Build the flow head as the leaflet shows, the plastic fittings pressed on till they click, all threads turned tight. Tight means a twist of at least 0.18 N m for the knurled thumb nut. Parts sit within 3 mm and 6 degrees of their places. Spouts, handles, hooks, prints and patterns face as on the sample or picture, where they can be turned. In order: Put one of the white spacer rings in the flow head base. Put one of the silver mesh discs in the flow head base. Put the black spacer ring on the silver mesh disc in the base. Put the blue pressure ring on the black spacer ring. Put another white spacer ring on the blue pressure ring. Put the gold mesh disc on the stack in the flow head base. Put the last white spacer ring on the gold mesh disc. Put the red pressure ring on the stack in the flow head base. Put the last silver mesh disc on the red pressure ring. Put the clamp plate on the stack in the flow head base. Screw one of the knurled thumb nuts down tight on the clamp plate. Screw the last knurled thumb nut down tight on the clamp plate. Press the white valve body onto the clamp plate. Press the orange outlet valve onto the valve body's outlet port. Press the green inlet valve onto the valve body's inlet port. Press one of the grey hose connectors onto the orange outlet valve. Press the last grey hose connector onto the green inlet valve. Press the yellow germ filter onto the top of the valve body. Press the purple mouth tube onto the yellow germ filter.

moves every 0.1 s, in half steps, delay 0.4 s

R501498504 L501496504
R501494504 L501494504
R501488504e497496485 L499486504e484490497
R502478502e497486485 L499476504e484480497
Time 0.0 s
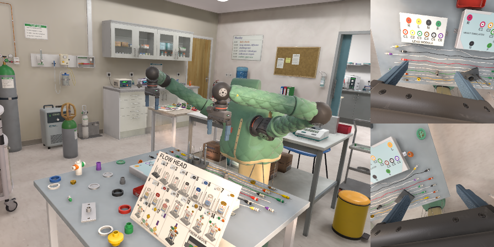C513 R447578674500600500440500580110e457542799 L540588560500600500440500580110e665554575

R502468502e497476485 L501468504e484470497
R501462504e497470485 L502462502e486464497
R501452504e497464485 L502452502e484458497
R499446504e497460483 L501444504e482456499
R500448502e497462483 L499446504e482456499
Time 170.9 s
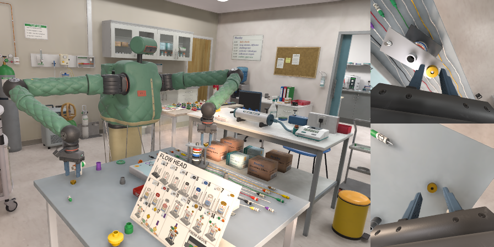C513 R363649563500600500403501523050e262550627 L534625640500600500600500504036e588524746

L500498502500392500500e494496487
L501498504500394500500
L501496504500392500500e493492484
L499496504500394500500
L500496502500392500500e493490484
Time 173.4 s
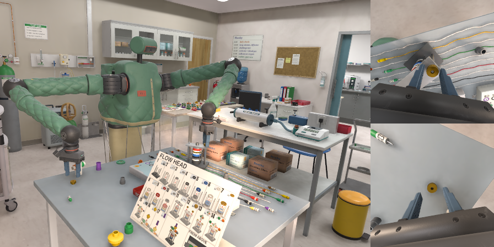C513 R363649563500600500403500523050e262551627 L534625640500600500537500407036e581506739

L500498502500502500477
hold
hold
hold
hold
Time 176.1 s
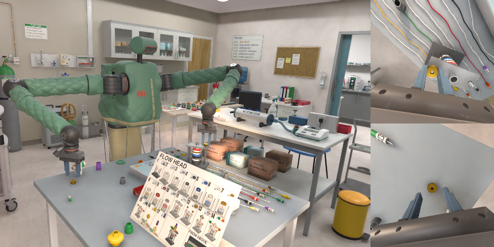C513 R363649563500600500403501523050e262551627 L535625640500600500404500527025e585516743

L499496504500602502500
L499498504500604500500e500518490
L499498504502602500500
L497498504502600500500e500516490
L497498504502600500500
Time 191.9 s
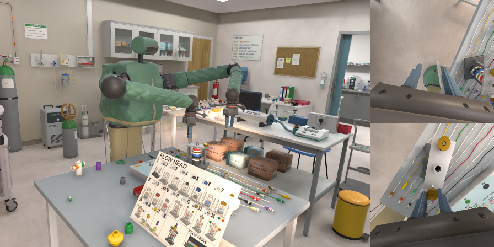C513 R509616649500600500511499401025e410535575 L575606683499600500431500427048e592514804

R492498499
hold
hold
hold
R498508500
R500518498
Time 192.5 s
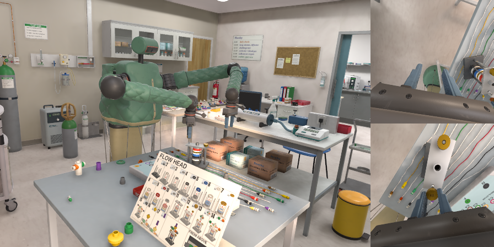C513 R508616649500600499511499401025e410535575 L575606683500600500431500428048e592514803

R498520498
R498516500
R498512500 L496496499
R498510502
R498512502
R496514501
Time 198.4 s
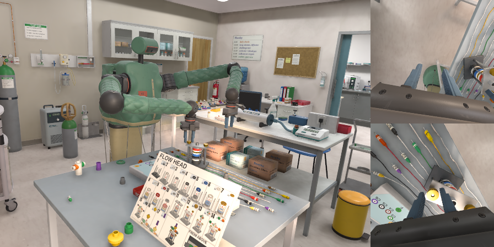C513 R509624649500600500594500534036e409553574 L575606683499600500431500428048e592513803

R498496500500396500500
R498498502500398500500e506492501
R498498500500396500500
R496498499500398500500
R496498501500398500500
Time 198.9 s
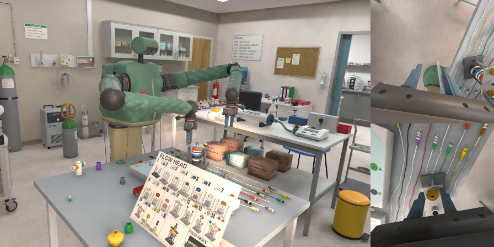C513 R509624649500600499515501599036e409549574 L574605683500600500431500428048e592513803

R496496501500396500500e508494501
R498496502500398500500
R498496500500396500500
R496498499500396500500e508496503
R496498499498396500500
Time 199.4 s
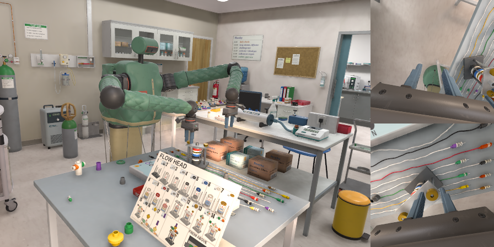C513 R509624649500600500428500569036e409547574 L575606683499600500431500428048e592513803

R498496502498396500500
R498496500500398500500e506492501
R496498499500398500500
R496498499500398500500
R498498502500396502500
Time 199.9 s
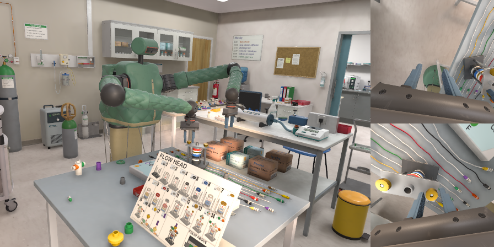C513 R509625649500600500402500480036e410544574 L575606683499600500431500428048e591514803

R498496500498398500500e509498504
R498496500500398500500
R496498501500406500500e508500503
R496498501500442500500
R496498501500476500500
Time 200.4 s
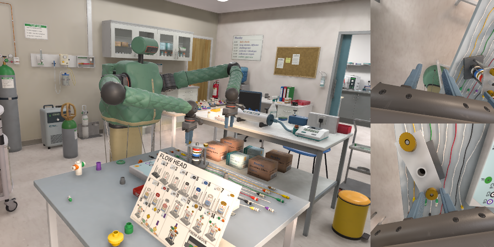C513 R509624649500600500462500408036e410542574 L574606683500600500431500428048e592513803

R498496500
R498498500500502500477
hold
hold
hold
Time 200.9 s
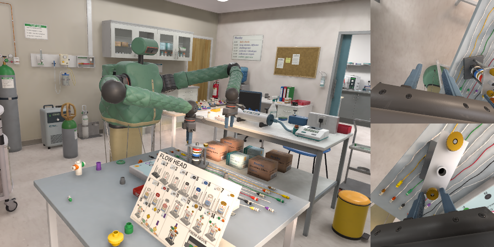C513 R509624649500600500526500403036e411540575 L575606683500600500431500428048e591513803

hold
hold
R496496501500542500500
R496496501500586500500e506508501
R496496501500604500500
R496496501500602498500
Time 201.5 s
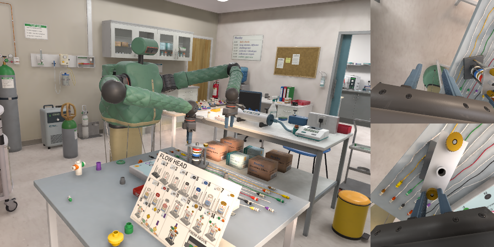C513 R509624649500600500525500403026e411540575 L575606683499600500431500428048e591513803

R496496499500604498500e506514503
R496496499500602500500
R496496499500602500500
R496498499500604498500
R496498499500602498500e502510500
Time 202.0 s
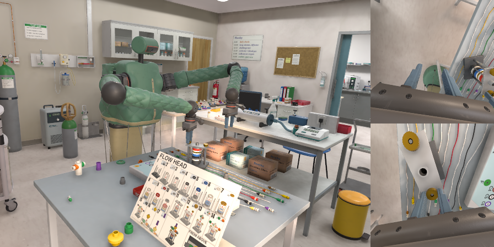C513 R509624649500600500448500414026e410542574 L575606683499600500431500428048e592512803

R496498499500604498500
R496498499500606498500
R496498499500604498500
R496498499500602498500e504514501
R494498499500602498500
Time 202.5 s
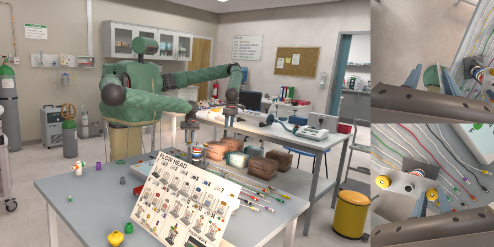C513 R509625649500600500400500493026e410544574 L575606683499600500431500428048e592513803

R494498499500604498500
R494498499498604498500e502512500
R494498499498604500500
R494498501500602500500
R494498501500602500500
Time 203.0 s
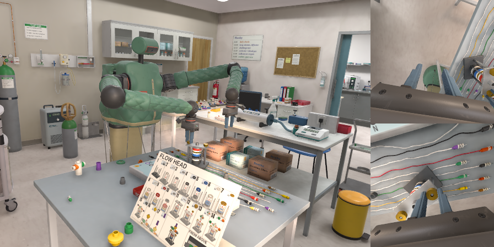C513 R509625649500600500438500578026e410547574 L575606683499600500431500428048e592513803

R494498501500604500500e502514500
R494498501500604500500
R494498501500604500500
R494498501500602500500e506518503
R496498501500604500500
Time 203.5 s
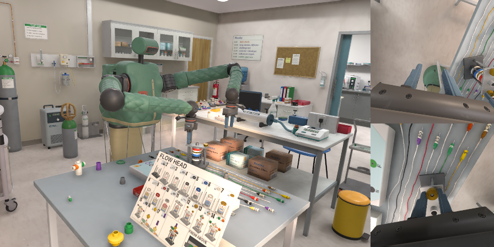C513 R509625649500600500529500596026e409550574 L575606683499600500431500428048e591513803

R496498501500602500500
R496498501500602500500e502516500
R496498501500604500500
R496498501500596500500
R496498501500562500500
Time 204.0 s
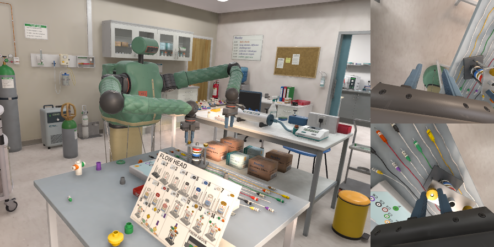C513 R509625648500600500595500530026e408553574 L574606683499600500431500428048e592513803

hold
hold
hold
R496498501500484500510
R496498501500464500500e506494501
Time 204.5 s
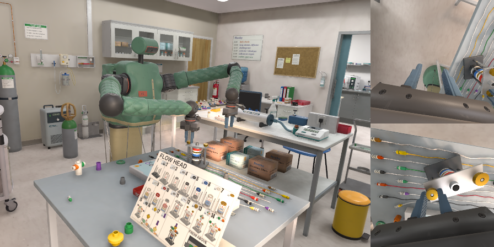C513 R509625648500600500591500458026e408556574 L575606683499600500431500428048e592513803

R496498501500434500500
R496498501500408500500
R498496502500398500500e508492501
R498496502500398500500
R498498500500396500500
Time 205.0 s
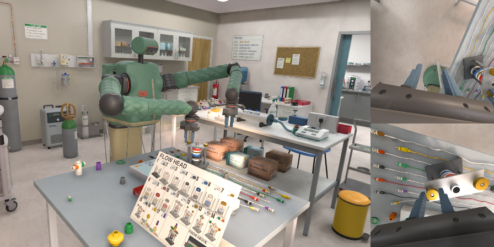C513 R509625648500600500595500467030e408556574 L575606683499600500431500428048e592513803

R498498500500398500500e506492501
R498496500500398500500
R498496502500396498500e506486501
R496498501500398500500
R496496499498396500500
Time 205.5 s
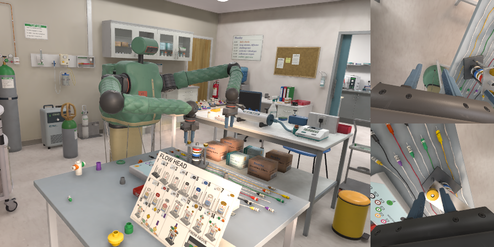C513 R509625649500600500578500563036e409553574 L575606683499600500431500428048e592513803

R498496500500396500500
R498498500500398500500e506492501
R498498500500396500500
R496498501500400500500
R496498501500396500500
